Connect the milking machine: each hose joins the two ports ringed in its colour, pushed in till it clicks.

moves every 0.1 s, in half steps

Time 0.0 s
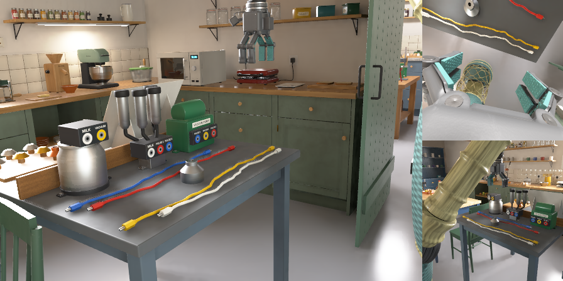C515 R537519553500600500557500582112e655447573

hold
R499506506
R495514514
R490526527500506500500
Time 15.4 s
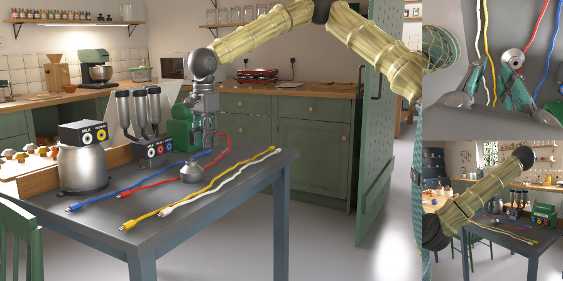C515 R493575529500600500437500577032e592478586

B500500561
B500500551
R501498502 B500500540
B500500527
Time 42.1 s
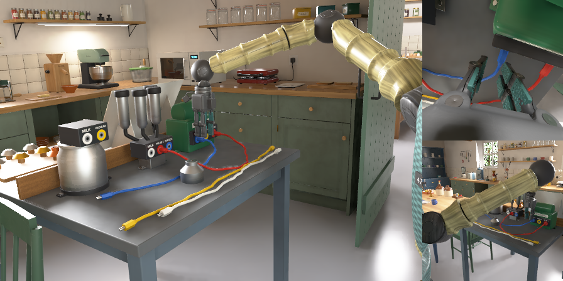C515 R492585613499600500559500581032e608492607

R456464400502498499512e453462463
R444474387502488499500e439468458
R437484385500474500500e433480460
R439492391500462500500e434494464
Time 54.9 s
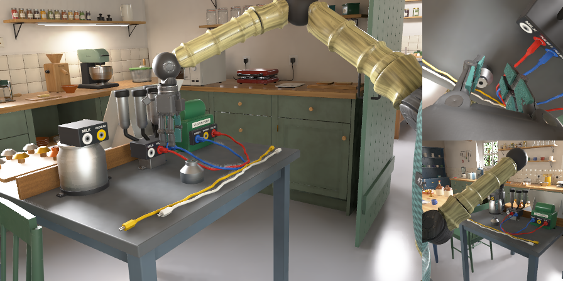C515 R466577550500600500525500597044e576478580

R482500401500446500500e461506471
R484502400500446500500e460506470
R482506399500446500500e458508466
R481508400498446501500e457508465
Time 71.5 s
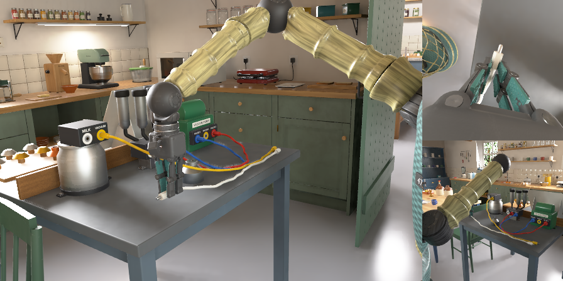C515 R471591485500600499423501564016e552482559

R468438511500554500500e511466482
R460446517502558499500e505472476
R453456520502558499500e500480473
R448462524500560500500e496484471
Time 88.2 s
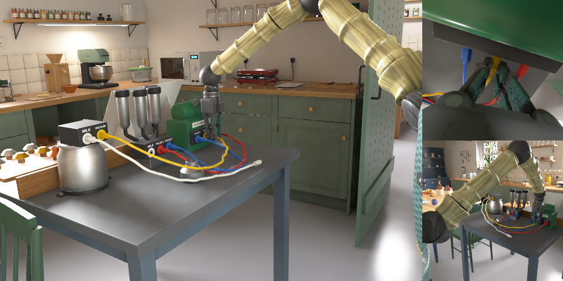C515 R501592629501600499559500581016e590470583

R488498507504500505500
R496498501
R498498497502500503500
R501498494
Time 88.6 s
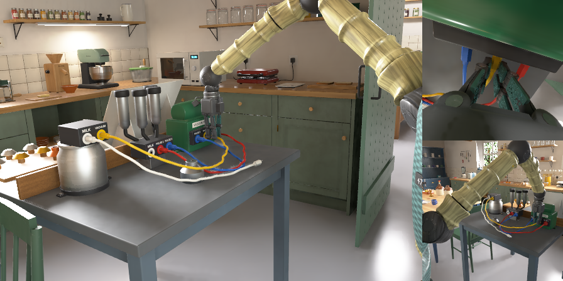C515 R501592629501600500560499580016e590469582

hold
R502498496
hold
hold
R500498497498498501516
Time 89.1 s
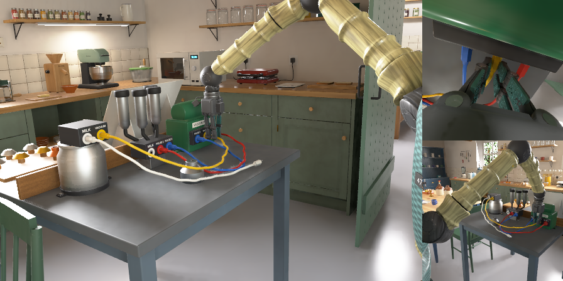C515 R501593629500600500559500580016e591469582

hold
hold
R499498498
hold
hold
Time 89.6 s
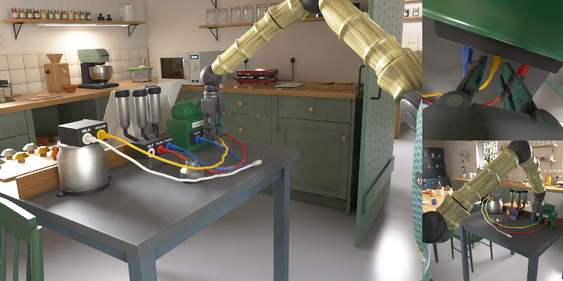C515 R501592629500600500559500581032e591469583

hold
hold
R505486496
R512472489
R524458472502502499500e530466483
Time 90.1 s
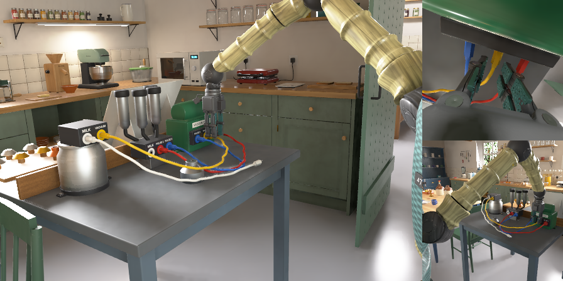C515 R503589628500600500559500581032e593467582

R535454457502506499500e537452473
R543464444500522500500
R547478436500540500512
R544492435499552498500
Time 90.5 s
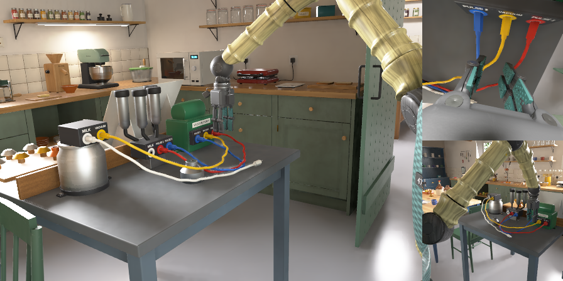C515 R512583616500600501575500567045e599455573

R540500440499560498500
R540506443499564498500
R537506443499564498500e486464433
R536506441499564498500e484468435
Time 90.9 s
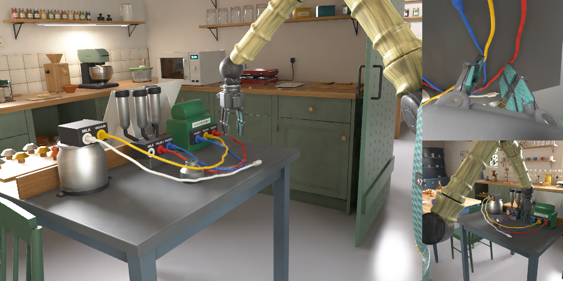C515 R521584603500600500597500524044e597446558

R537508443499562498500
R534510442499562498500
R532510439500564500500
R528510437500562500500
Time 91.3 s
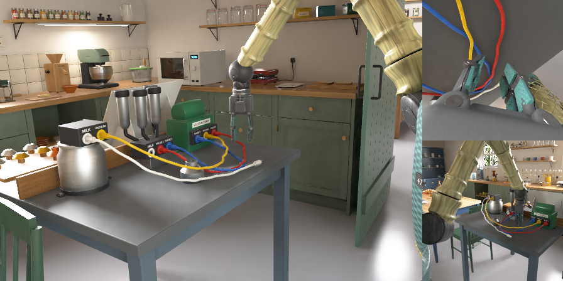C515 R528586591500600500597500477044e592440542

R528510437499562498500
R525512439499558498500
R523516441500554500500e478492439
R520522443500540500500e482496456
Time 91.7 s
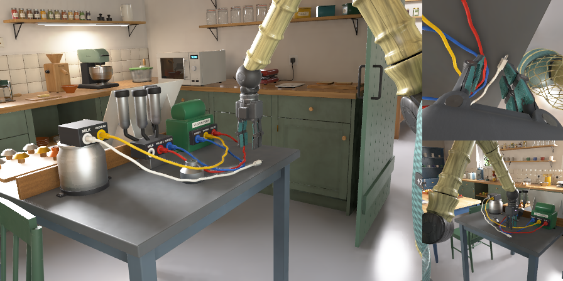C515 R533590577500600500579500439044e586437526

R516526448499526498500
R509528466499514498500
R504526482
R502520493
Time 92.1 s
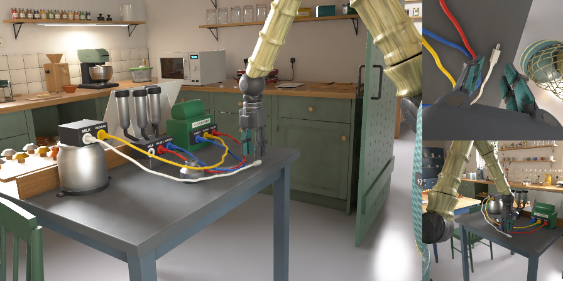C515 R535595571501600500573500432044e582438522

R503512498
hold
R499500498
hold
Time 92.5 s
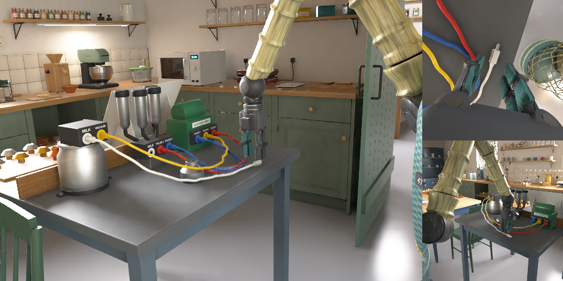C515 R535597571501600500573499432044e582438523

R501500502
hold
hold
hold
R499506498501500502482
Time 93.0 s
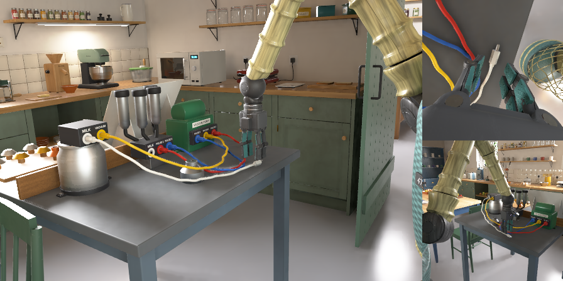C515 R535597571501600500573499432044e582438523

R499514498501502502500
R499522498
R499524498
R499520498
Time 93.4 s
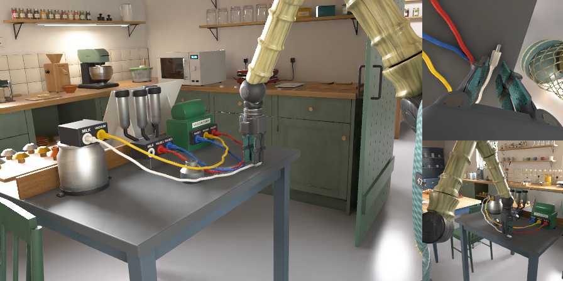C515 R535601571500600500573500432026e579441525

R500512497
R502506499
hold
R502500499
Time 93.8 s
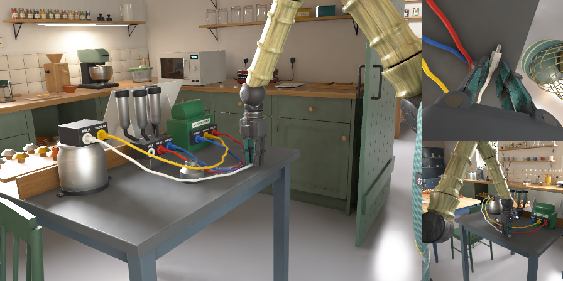C515 R535603571500600500573500432026e578441527

R504500495
R505500494
R504498495
R503500498
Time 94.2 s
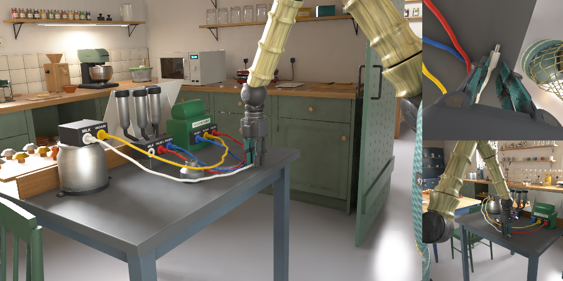C515 R536603570500600500573500432026e578441526

R502504499
R502506499
R502508499
R502506499
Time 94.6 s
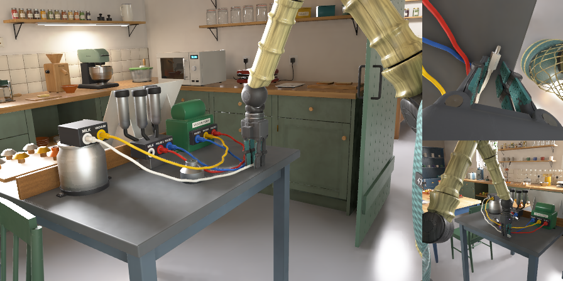C515 R536604570500600500573500432026e578442527

R499504498
R499500498
R500498500500500500474
hold
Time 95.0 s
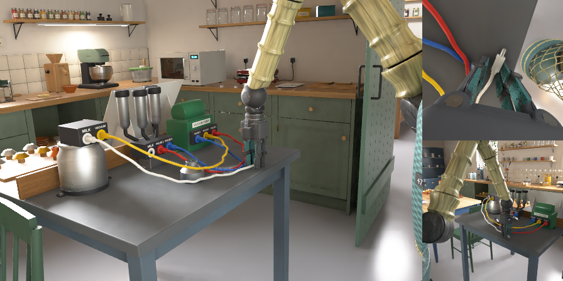C515 R536604570500600500573500432024e578442527

hold
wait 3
R502500499
hold
hold
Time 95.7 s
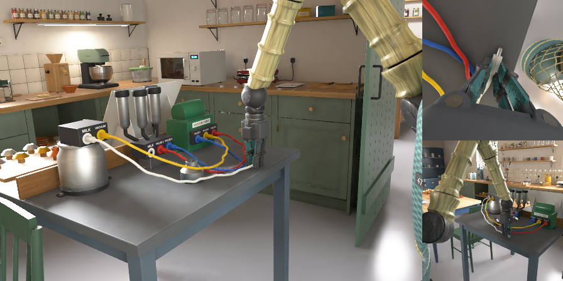C515 R536605570500600500573500432014e578442527

hold
R496486498
R490472497
R476458495
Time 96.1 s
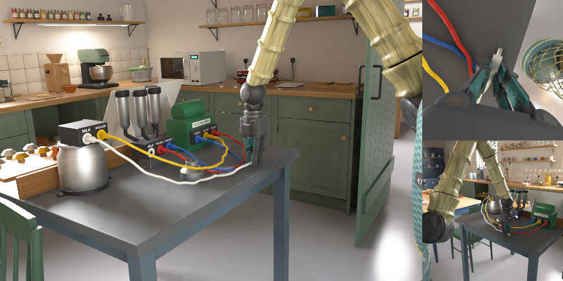C515 R535601569500600500573500431014e579441525

R457450492
R433452487500492500500e496494468
R415458483500482500500e490502480
R415468483500464500500e490506497
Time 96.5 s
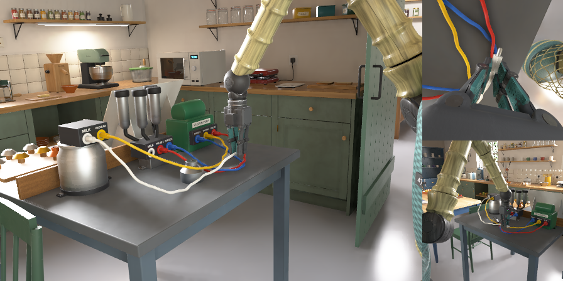C515 R519591566500600500579500439014e578439518

R425476486498448501500e495508516
R432480488498442501500e500508530
R434484489498440501500
R435484486501438502500
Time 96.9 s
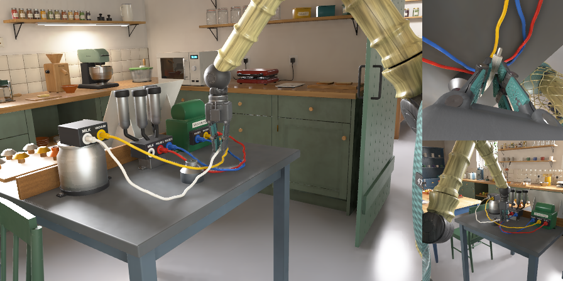C515 R504587564501600500598499479014e577441523

R435484486501440502500
R437484485498440501500
R437484489498440501500
R437486492500440503500
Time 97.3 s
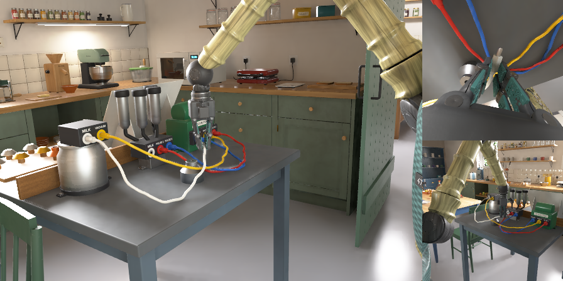C515 R490583561500600500597500525014e575444530

R436488490501440502500
R434490489501440502500
R434494491500440500500e480532547
R435502496498444501500
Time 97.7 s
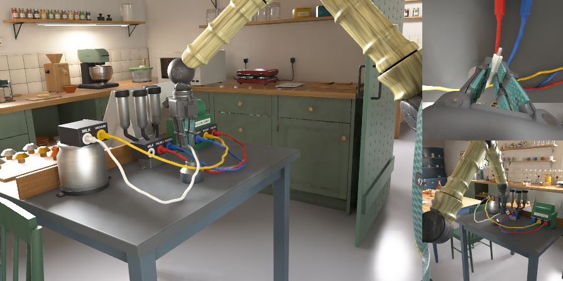C515 R476582559501600500576499565014e571450538

R437512499498452501500
R442522503501466502500
R453530507501480502500
R469530508
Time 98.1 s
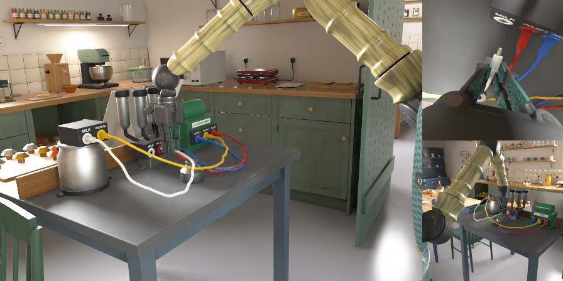C515 R465587560501600500559500581014e563460544

R484524509
R492516506
R494510502
R496504498
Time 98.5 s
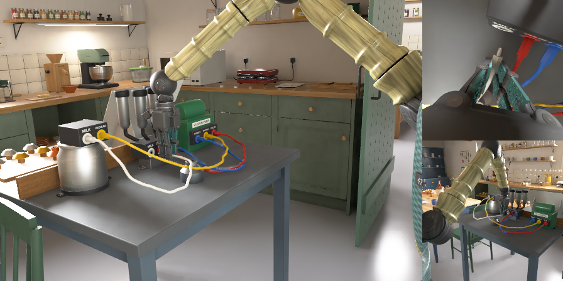C515 R463591561500600500559500580014e560463545

hold
hold
R503496500
R501498502
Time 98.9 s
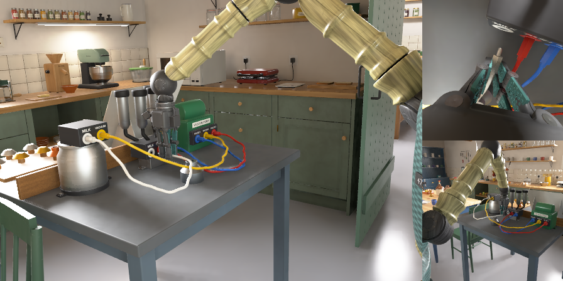C515 R463591561500600500559500580014e560463545

hold
hold
hold
R492498496
R485496496
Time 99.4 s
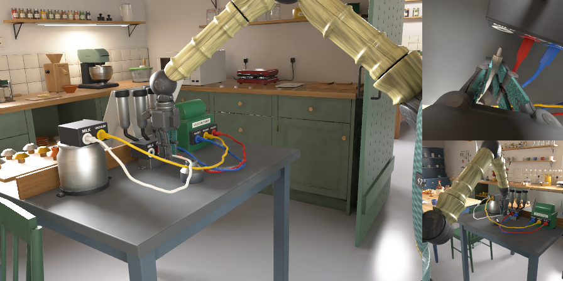C515 R462591561500600500559500580014e559464545

R481498501
R480500507
R483500510
R489500508
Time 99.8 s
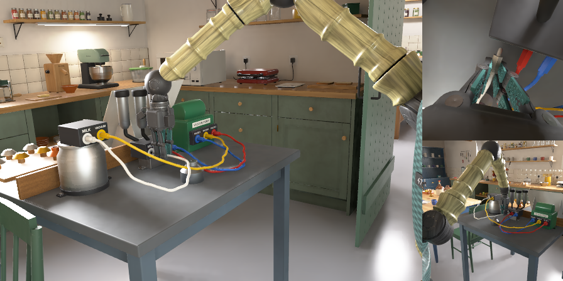C515 R458591563500600500559500580014e557466545

R489498508
R489498508
R489500508
R489500508
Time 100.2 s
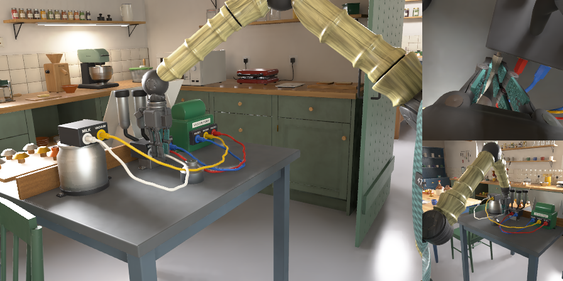C515 R455591564500600500559500580014e556468546

R492498506
hold
hold
hold
R489498506501498502500
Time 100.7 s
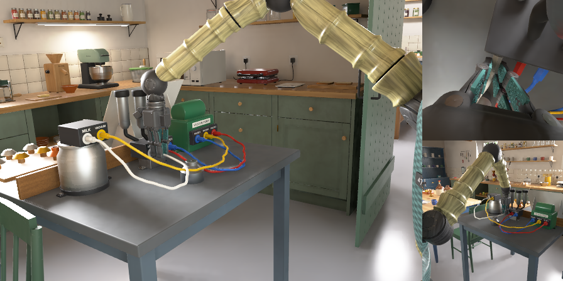C515 R455591565500600500559500580014e555469546

R482498513502498503500
R475498516
R471498519502500506500
R478498514503500508500
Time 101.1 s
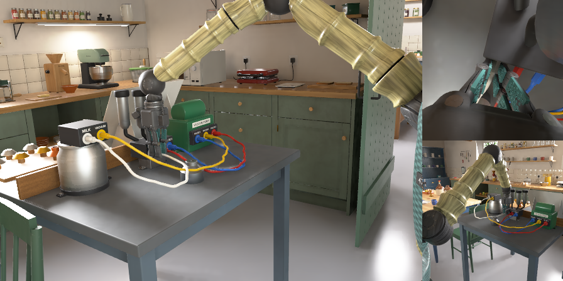C515 R453591566501600499559500581014e553471546

R478498511
R486498505504500505500
R494498499
R498498497502500503500
